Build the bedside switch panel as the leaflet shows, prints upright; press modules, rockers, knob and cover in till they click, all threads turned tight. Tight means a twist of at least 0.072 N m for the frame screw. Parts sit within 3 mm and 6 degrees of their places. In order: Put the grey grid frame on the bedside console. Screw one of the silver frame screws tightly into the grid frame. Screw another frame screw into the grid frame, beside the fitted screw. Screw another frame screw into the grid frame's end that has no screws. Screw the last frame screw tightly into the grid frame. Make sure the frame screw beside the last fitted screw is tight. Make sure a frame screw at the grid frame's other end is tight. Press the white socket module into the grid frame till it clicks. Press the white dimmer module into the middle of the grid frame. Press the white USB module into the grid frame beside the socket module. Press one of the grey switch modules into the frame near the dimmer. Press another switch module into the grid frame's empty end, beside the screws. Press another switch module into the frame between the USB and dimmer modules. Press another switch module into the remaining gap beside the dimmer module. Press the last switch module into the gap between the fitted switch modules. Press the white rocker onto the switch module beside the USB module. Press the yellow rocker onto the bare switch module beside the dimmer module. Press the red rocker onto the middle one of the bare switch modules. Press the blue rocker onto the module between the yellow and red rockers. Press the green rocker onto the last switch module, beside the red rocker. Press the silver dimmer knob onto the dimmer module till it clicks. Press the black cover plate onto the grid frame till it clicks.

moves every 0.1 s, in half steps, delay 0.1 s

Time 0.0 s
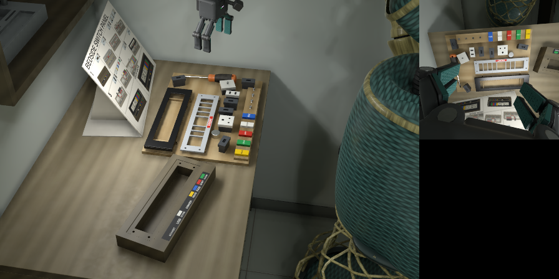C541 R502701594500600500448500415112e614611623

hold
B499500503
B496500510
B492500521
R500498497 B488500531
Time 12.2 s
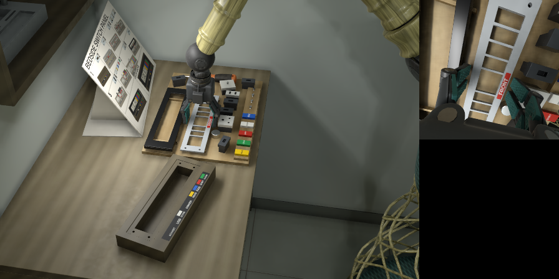C541 R492763580500600500598500481082e554602579

hold
R501498498500500500460
R501498498500500500460
R501500498500500500460
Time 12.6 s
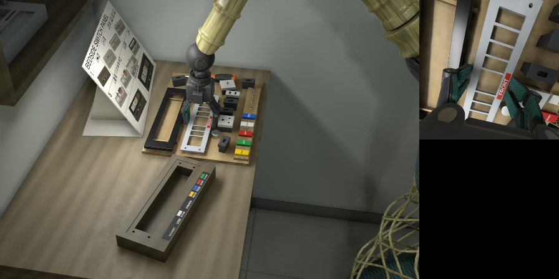C541 R492763580501600500598500482074e554602579

R500500500500500500490
R500494500500500500490
R501486498500500500490
R501472498
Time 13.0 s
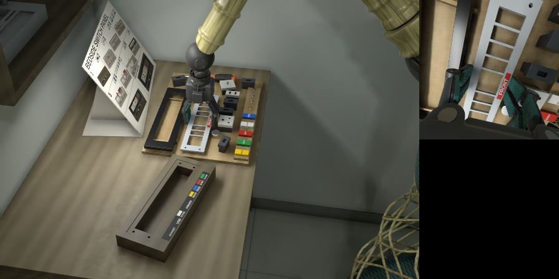C541 R492762580501600500598499482074e554601580

R501456498
R500448490500502500500
R494446475
R486458450500504500500
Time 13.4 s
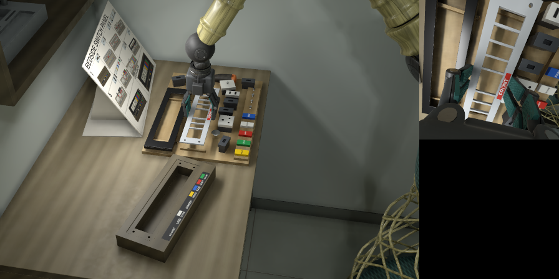C541 R492754578500600500598500481074e559597579

R479478427500506500500
R473494405500506500500
R470500390500508500500
R469500381500508500500
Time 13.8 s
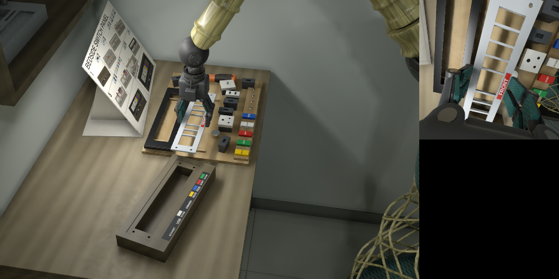C541 R487750561500600500597500476074e557593568

R468498378500508500500
R467496380499508502500
R467498380499510502500e481512411
R466498379499510502500e482516410
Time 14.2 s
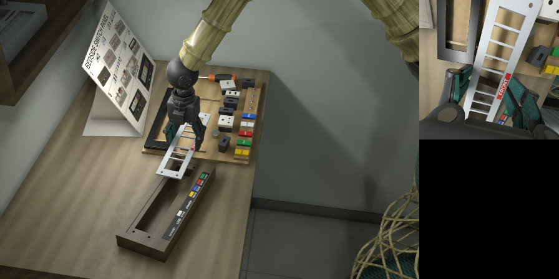C541 R479750535500600501595500470074e552595549

R467498380497508500500e484520416
R469498384497508500500e487522423
R469498391500508500500
R473498402500506500500
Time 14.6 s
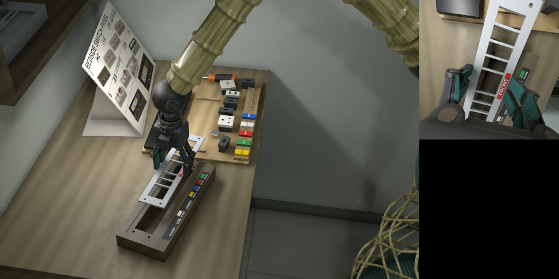C541 R471750506501600501593500462074e547601524

R481500424499504502500
R486498450499504502500
R492498471
R497506485
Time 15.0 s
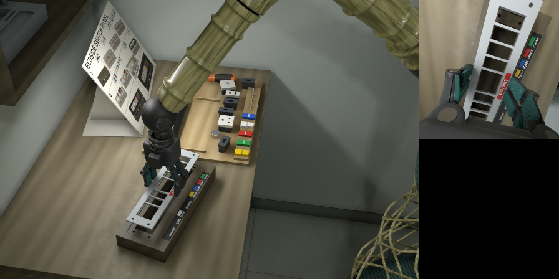C541 R467750494501600500592500460074e546603517

R498516496
R500518500
R500514500
R500508500
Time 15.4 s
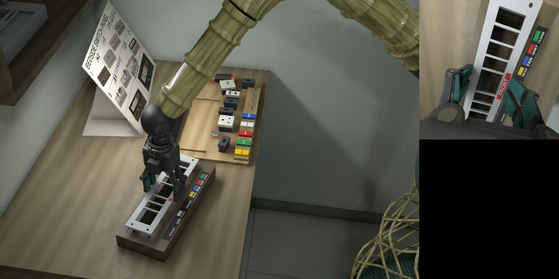C541 R467753493501600500592499460074e545606515

hold
hold
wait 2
R502502497
R505508497
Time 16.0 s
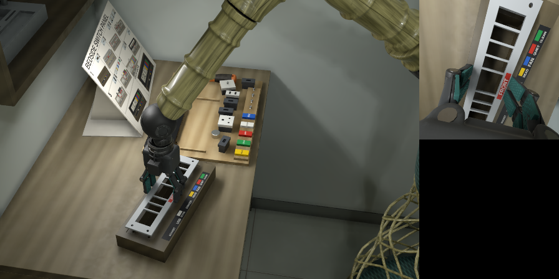C541 R467754493500600500592500460074e544606515

R504510498
R501510498
R501506498
R501504498
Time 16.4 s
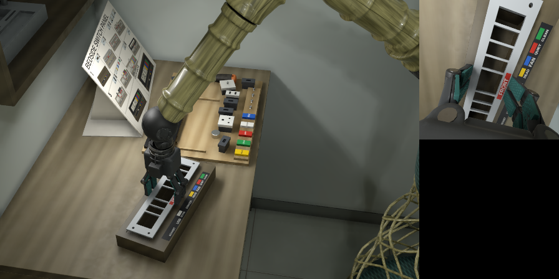C541 R468756492500600500592500460074e544608515

hold
hold
hold
R500502500
R500504500
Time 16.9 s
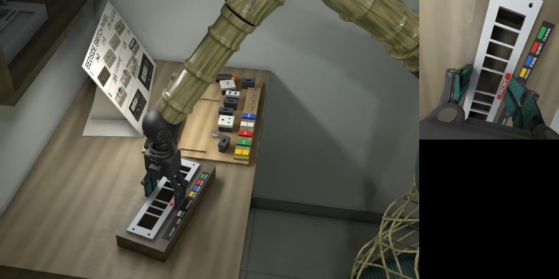C541 R468757492500600500592500460074e543608515

R500506500
R501504498500502500500
R501502498
R500502500498500499500
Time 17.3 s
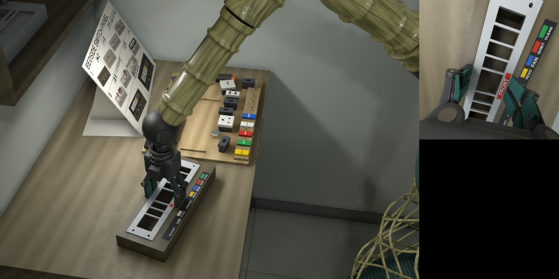C541 R468758492501600500591500459074e543609514

hold
hold
R500502500500500500510
R500502500500500500509
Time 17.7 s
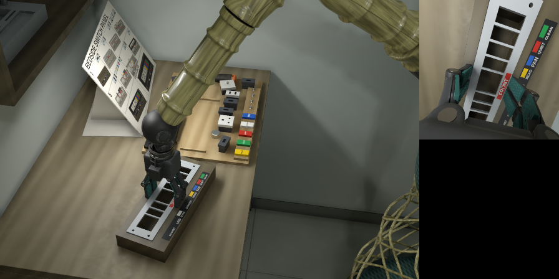C541 R467758492501600500591499459074e543609515

hold
hold
R501490498
R501478498
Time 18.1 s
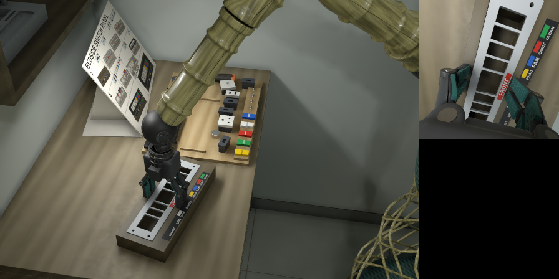C541 R467758492501600500591499459083e543609515

R507466508
R514460521500498500500
R523466539
R538486558500496500500
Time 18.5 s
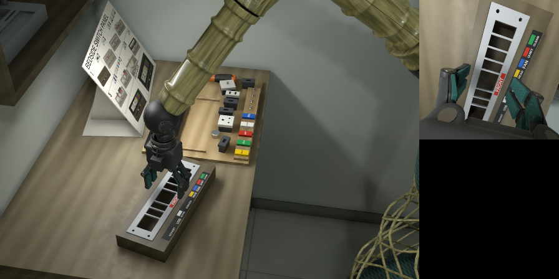C541 R470750497501600500592499460083e547602519

R547498576500494500500
R555500589500494500500
R561498597501494498500
R563498595501494498500
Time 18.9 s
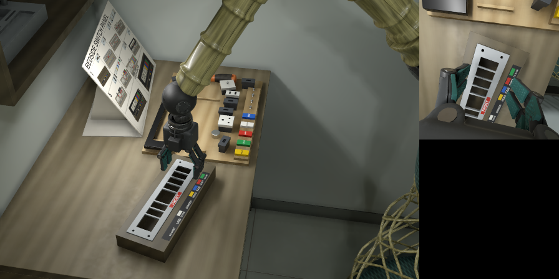C541 R480750513500600499593500464083e550597529

R561500597500494500500
R561500597500494500500
R561500597501494498500e528476555
R560500595503494500500e528478552
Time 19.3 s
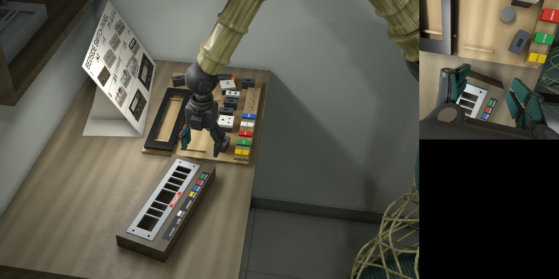C541 R494750534500600499595500468083e556590545

R560498595503494500500e530480562
R561498597501494498500e532482566
R563500598501494498500
R561500597501494498500
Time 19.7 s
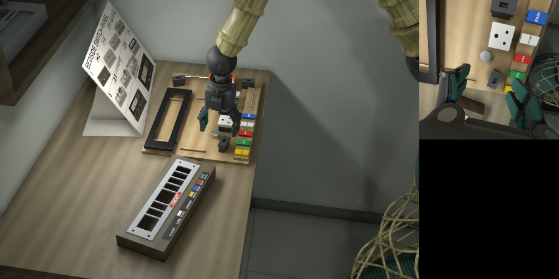C541 R510750558500600499596500474083e565585563

R558500594503496500500
R561500597503496500500
R558500594500494500500
R558498591500494500500
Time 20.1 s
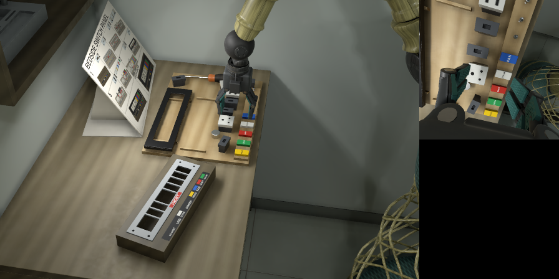C541 R521750576500600499597500477083e572583574

R551498584503494500500
R540500565
R527504544503498500500
R515516527
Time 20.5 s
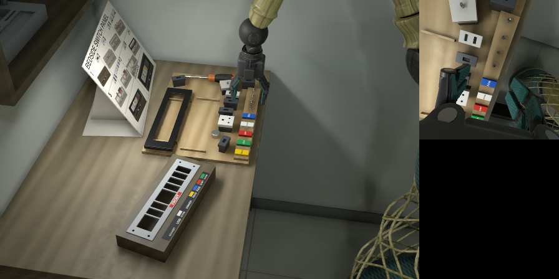C541 R532750592499600499598500480083e581583588

R509520515
R502514504501500498500
R500506500
hold
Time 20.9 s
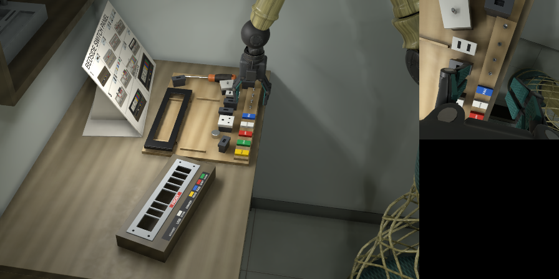C541 R533754595500600500598500481083e580585591

hold
hold
R500516497500500500460
R501530496502500501460
R500532497502500501460
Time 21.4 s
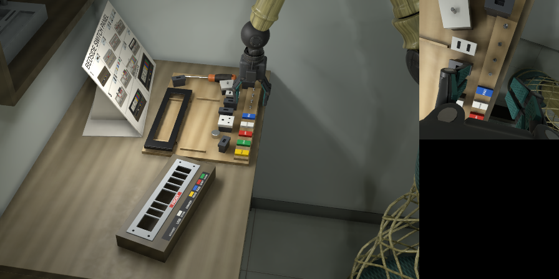C541 R533756595500600500598500481070e576587590

R501522498500500500464
R503514500
R503510500
hold
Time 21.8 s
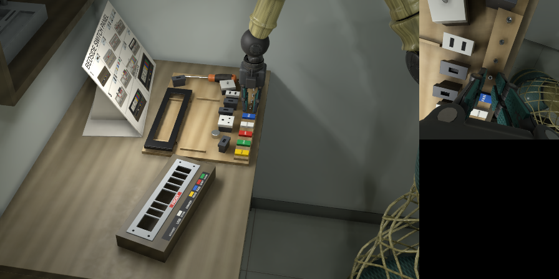C541 R533761595500600500598500481022e573589590

R498502499
hold
hold
R500502497
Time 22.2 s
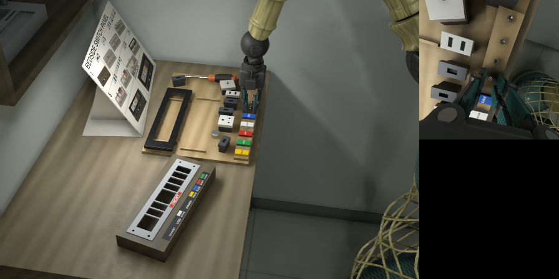C541 R533762595500600500598500481022e573590590

R498502496499498502500
hold
hold
hold
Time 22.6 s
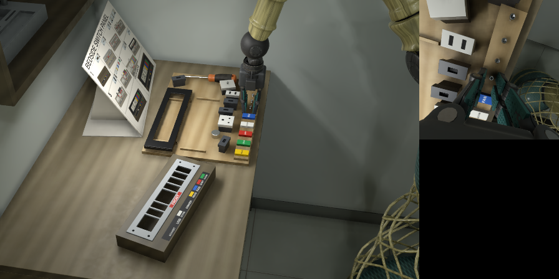C541 R533762594499600500598501482022e573590591

hold
R501500498502500501478
hold
hold
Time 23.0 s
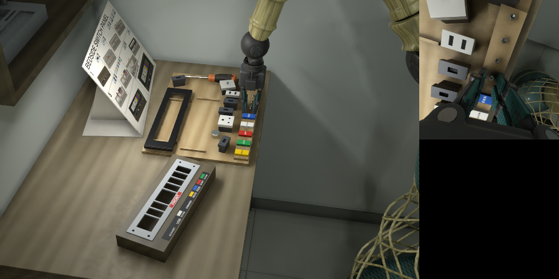C541 R533762594499600500598501482021e572590590

hold
hold
hold
R500494500
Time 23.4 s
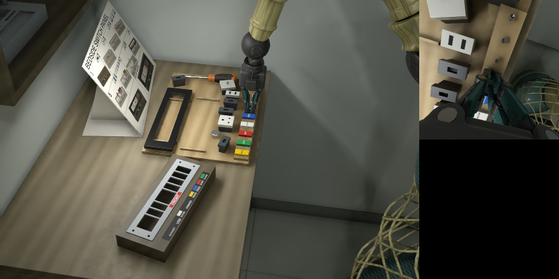C541 R533762594499600500598501482008e572590590

R500486500
R501472498
R501458498
R497448490500498500500
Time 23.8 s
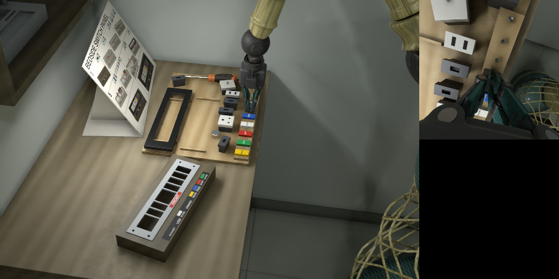C541 R533759594499600500598501482008e575588590

R490444477498492499500
R478456457500486497500
R467480436501480498500
R456498414500472500500
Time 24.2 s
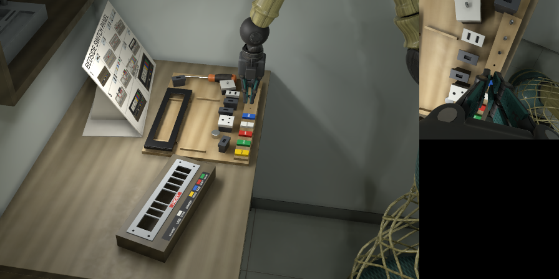C541 R531748590499600500599501487008e582582587

R448502401500466500500
R446498397499464502500e460510453
R446498394499464502500
R446498391497464500500
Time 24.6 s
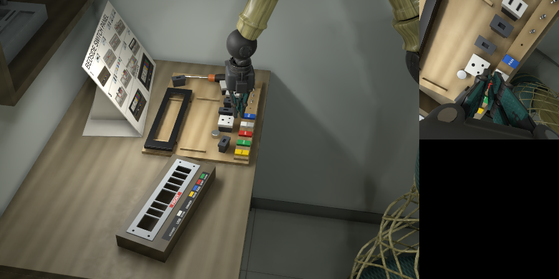C541 R520748569500600501599500511008e574583576

R445500393497464500500
R443500394499464502500
R445498393499464502500
R444498390499464502500
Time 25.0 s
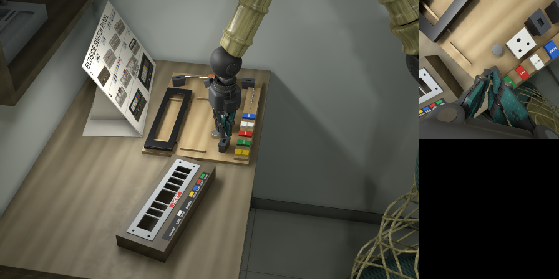C541 R507748546500600500592500538008e565586567

R443498394497464500500
R442498393497464500500
R443500394499464502500
R445500393499464502500
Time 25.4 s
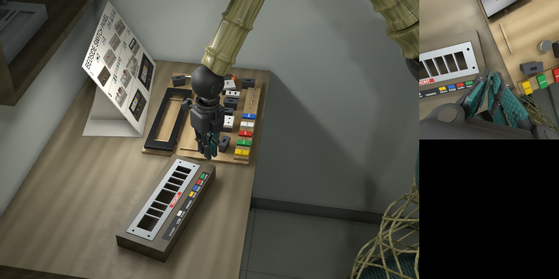C541 R495748522500600500579500562008e556593559

R446498391500464500500
R445498395500466500500
R443500394499464502500
R443500394499464502500
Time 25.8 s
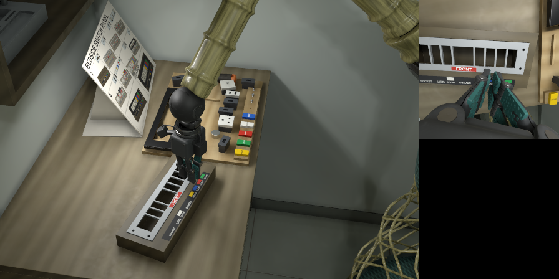C541 R481748496501600501556499583008e544604546

R446500394499464502500
R446500397499466502500
R447500400499466502500
R456500414499472502500
